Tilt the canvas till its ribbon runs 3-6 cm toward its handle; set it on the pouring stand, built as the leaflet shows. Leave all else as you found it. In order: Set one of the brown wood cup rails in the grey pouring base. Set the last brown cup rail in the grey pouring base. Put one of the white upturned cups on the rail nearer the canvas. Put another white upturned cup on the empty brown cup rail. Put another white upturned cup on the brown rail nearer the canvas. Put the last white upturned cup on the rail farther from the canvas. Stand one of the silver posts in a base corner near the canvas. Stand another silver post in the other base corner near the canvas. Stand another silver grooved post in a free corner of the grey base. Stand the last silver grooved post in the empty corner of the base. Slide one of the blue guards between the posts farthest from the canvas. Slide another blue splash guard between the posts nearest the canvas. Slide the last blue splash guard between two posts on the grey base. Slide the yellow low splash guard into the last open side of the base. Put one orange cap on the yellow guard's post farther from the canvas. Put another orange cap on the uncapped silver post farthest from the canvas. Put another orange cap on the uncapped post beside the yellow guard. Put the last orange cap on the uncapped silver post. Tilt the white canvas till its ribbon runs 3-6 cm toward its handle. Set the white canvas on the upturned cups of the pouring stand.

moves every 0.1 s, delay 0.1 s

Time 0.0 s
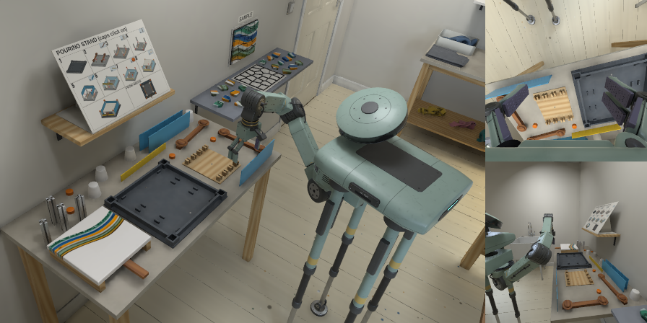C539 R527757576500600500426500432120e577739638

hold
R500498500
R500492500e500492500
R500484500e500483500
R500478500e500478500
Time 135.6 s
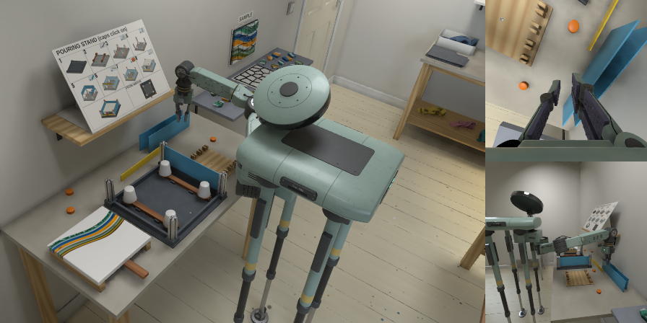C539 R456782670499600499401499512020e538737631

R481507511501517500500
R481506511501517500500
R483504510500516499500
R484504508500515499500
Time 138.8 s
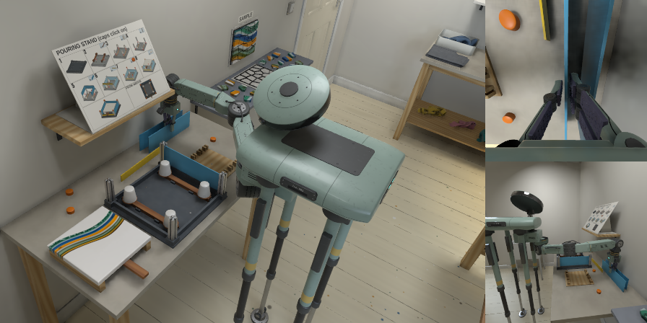C539 R442802677500600500416500555008e520747633

hold
hold
hold
hold
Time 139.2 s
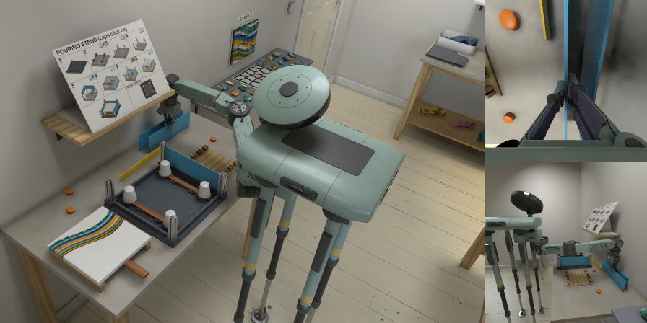C539 R442802677500600500416500555004e520747633

hold
hold
R500493500
R500485499500500501500
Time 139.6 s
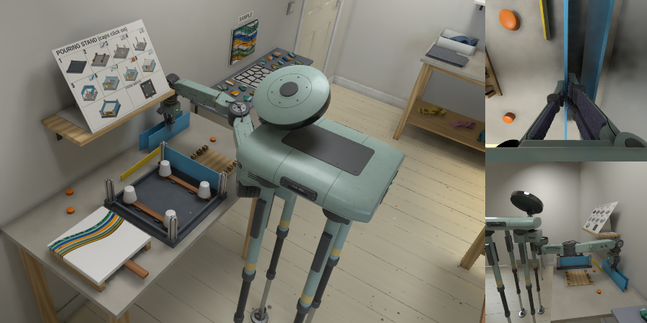C539 R442802677500600500416500555003e520747633

R501478494500499504500
R504475487501497508500
R505475479501495513500
R505478472501494516500
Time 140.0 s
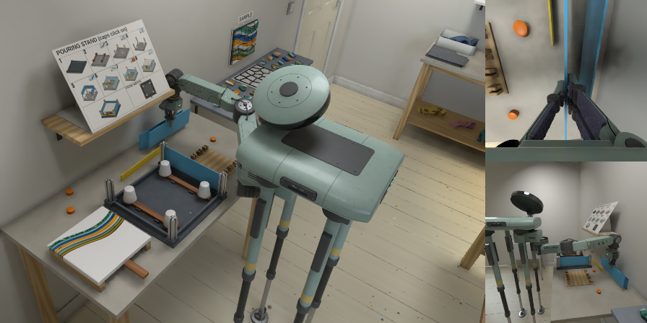C539 R443793673491600501415492552003e526743633

R504480467502493517500
R502481463502492518500
R499481457503491517500
R495481453505490515500
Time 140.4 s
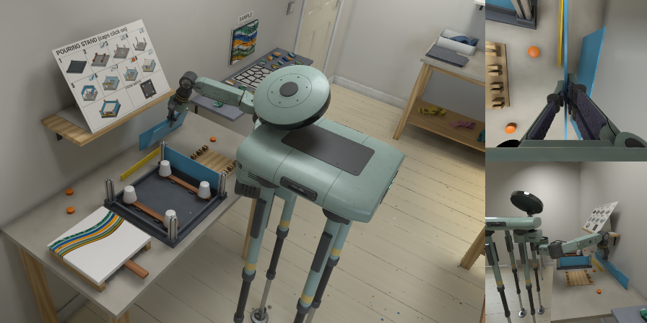C539 R444784658466594502415468542003e548743632

R492482450506490512500
R489483448506489509500e514495494
R488485449506488505500
R488486450507487501500
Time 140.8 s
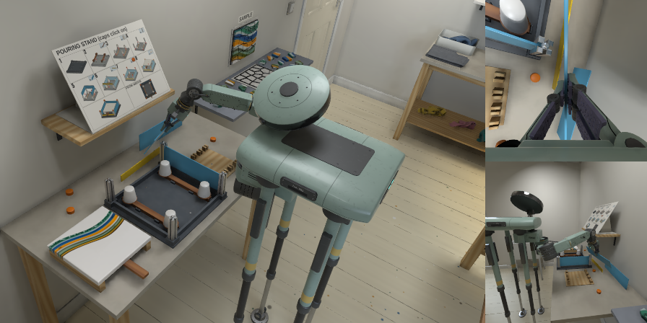C539 R441777636451587504416451525003e560742629

R487487449507486498500
R488488447507485495500
R489489447507485493500e468490504
R490489448507485492500e459501509
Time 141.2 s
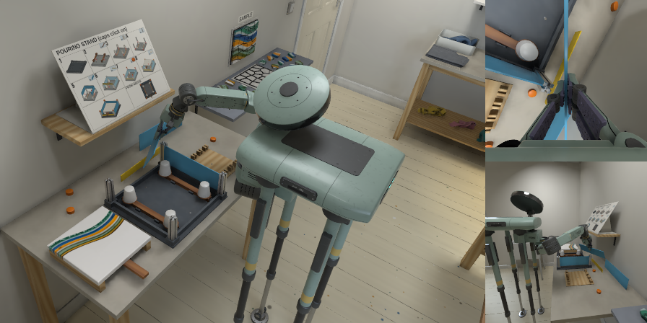C539 R437771614454589504411454501003e554735628

R491490450506484491500e455501507
R492491453505484491500e453499503
R493490454505484491500e452498500
R494491455504484490500
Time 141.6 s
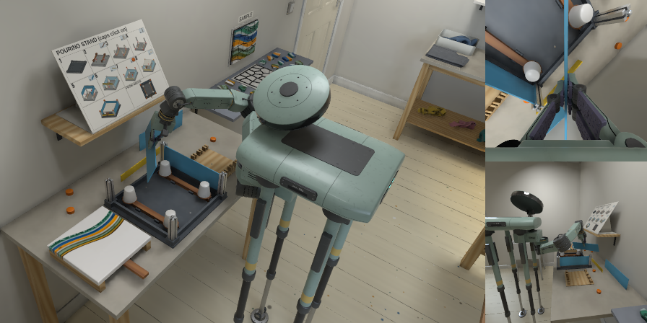C539 R434767592465594503409467475003e535735630

R494491454504483490500
R495490454504483491500e451495489
R496491456503484492500e451501489
R496493455502484491500e456494484
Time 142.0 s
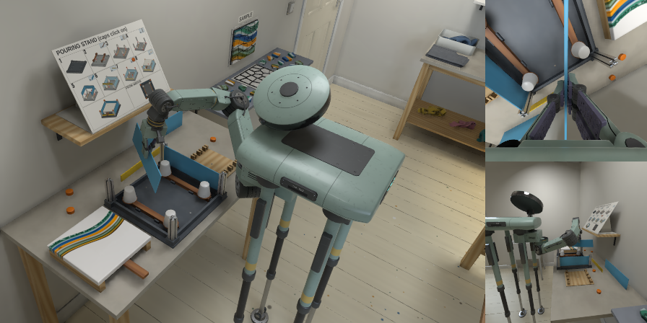C539 R432763572478598502415482451003e514731626

R497493453501483491500e460488479
R498494453501483492500
R499496451501483493500
R499499453500484493500
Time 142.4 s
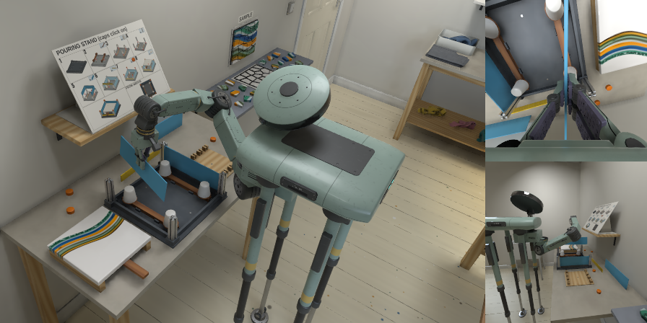C539 R431760551491600501429494430003e496727617

R500502459500485494500
R501506467500488495500
R501509480499493497500
R500509489499496499500
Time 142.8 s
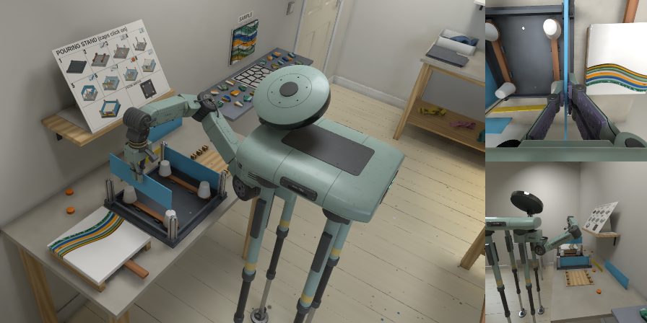C539 R432762535500600501444500417003e482726606

R500506496
hold
hold
hold
R499502500499500498500
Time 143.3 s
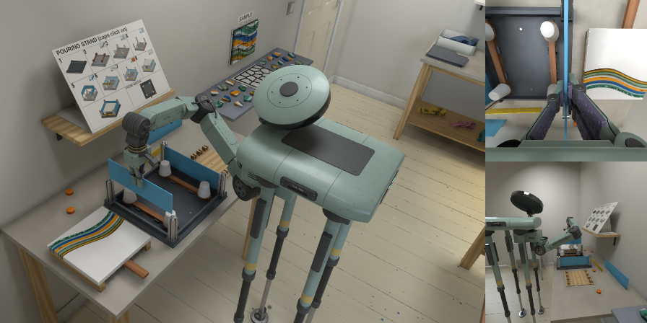C539 R432764533500600500446500416003e480727605

R498506500499500497500
R498508500
R499507500
R499505501
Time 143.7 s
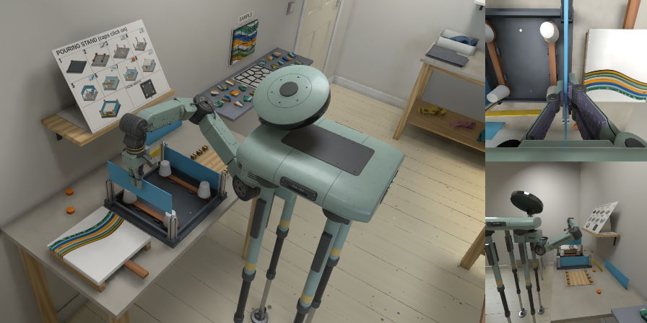C539 R431767533503600499446501416003e479728605

R498505501
R499506501
R501507500500500501500
R501509499501500502500
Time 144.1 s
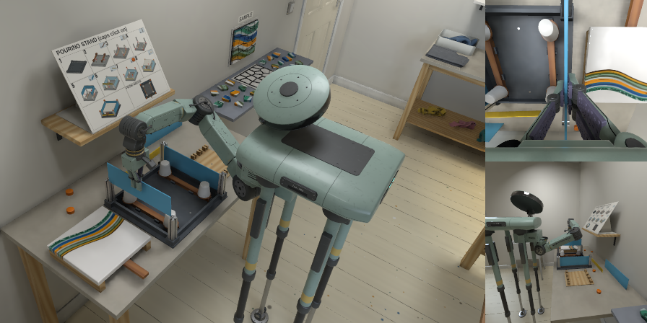C539 R431769533503600499446501416003e479730606

R501512499
R501517499
R501523500
R500527500
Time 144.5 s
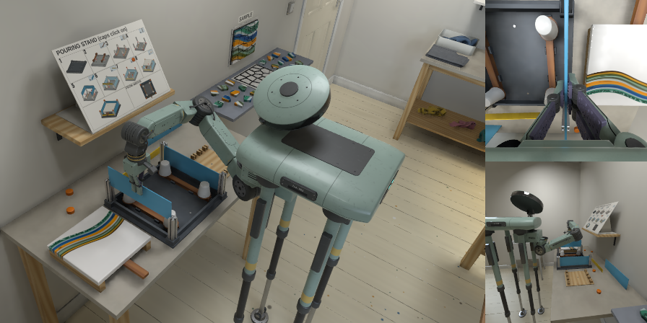C539 R431775533501600500446501416003e479732607

R500530500
R500530500
R500527500
R500520500
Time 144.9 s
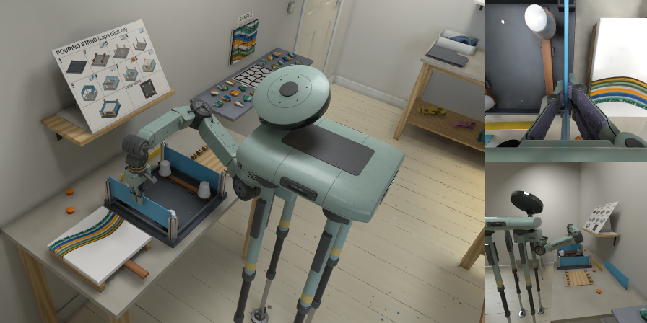C539 R431788533501600500446501416003e478737609

R500514500
R500507500
hold
R500500500500500500500
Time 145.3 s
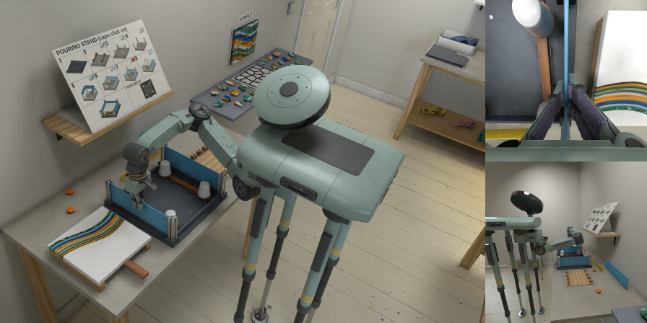C539 R431795533501600500446501416003e477740610

hold
R500500500500500500514
hold
hold
hold
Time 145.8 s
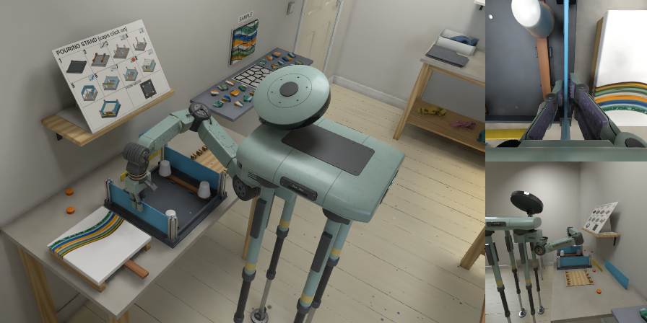C539 R431795533501600500446501416013e477740610

R500499500
R500494500
R500488500
R500483500
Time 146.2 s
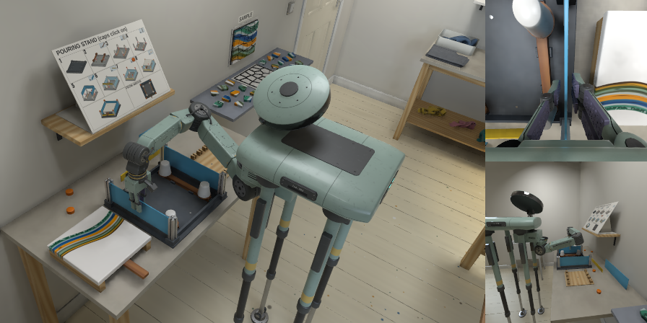C539 R431794533501600500446500416020e477740610

R500479500
R500475500500501500500e504485496
R501474501500503500500
R501478503499507502500
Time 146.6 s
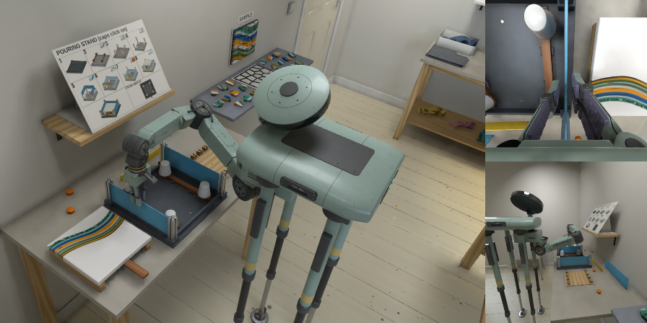C539 R431785533501600500445501416020e478735609

R502486506498511502500
R503491508497514502500
R503493509496517503500
R503494509496518503500e512508513
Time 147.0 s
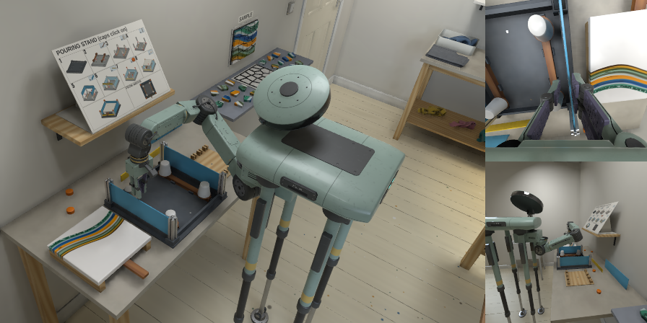C539 R432777535498600498433497426020e483732611

R503495509496517503500e508515513
R503496510495517502500
R503496510495518502500
R503497509495518502500
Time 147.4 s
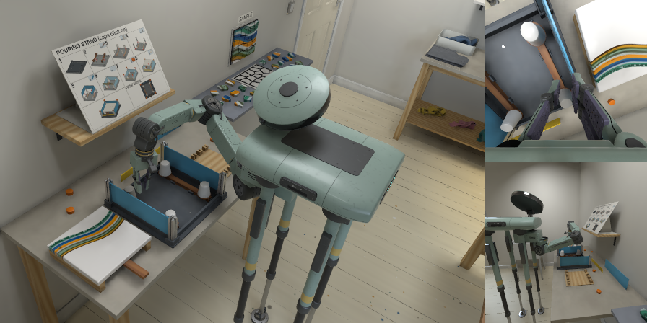C539 R433775539492599492416489447020e488735616

R503497509495518501500
R503497510494517501500
R503498510494517501500
R502498510494517501500
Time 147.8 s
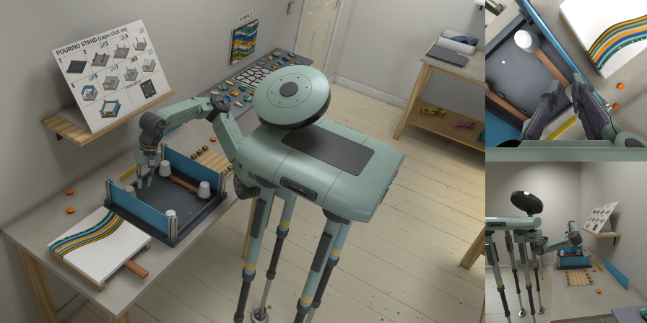C539 R434773543487598487405483472020e496735621

R502497510494518501500
R502498510493517501500
R502498511493516500500
R502498511493517499500
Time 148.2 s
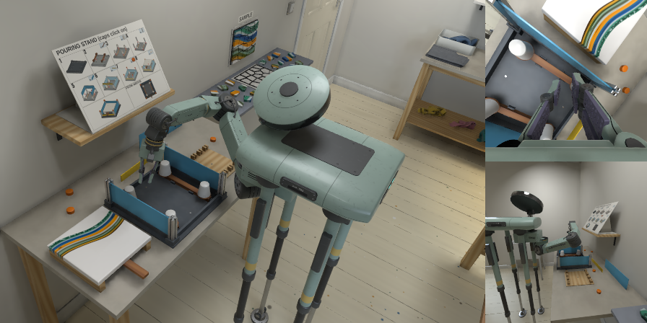C539 R435772548481596481402481500020e505736625

R502498511493517499500
R501498511492517500500
R501499511492517499500
R501499511492517499500
